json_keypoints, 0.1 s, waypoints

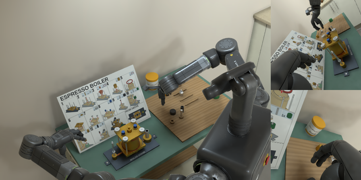R 474 -322 131, 2 -2 -100, 60 -80 2, 35, tips 15 22 124, 24 72 126, 7 72 125, -10 40 67, -22 39 59. L 596 194 209, -4 -28 -96, 10 95 -28, 96, tips 15 12 123, 21 -106 124, 4 -106 125, -13 -107 122, -28 -104 102. Base. Camera -147 727 1281, 45 -60 -66, -83 -56 -6
{"right": {"points": [471.8, -320.1, 250.5, 457.7, -300.2, 129.9, 490.6, -344.0, 131.2], "thumb": [15.3, 22.0, 124.0], "index": [23.9, 71.5, 125.6], "middle": [6.5, 72.0, 125.3], "ring": [-10.0, 40.1, 66.5], "little": [-21.6, 39.0, 59.4]}, "left": {"points": [600.5, 227.3, 324.0, 601.7, 249.1, 192.5, 590.5, 138.4, 225.2], "thumb": [15.0, 12.0, 123.1], "index": [21.1, -105.7, 124.2], "middle": [4.0, -106.2, 125.3], "ring": [-12.5, -106.9, 121.5], "little": [-28.1, -104.4, 102.2]}, "base": [0.0, 0.0, 0.000]}

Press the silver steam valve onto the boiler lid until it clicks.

{"right": {"points": [465.9, -447.2, 218.0, 453.2, -424.5, 97.7, 480.3, -472.2, 98.3], "thumb": [15.4, 21.8, 124.0], "index": [23.8, 71.6, 125.6], "middle": [6.5, 72.3, 125.3], "ring": [-10.0, 40.0, 66.9], "little": [-20.7, 39.1, 59.6]}, "left": {"points": [600.5, 227.7, 324.0, 601.5, 249.4, 192.5, 591.1, 138.6, 225.3]}, "base": [0.3, -0.1, 0.000]}
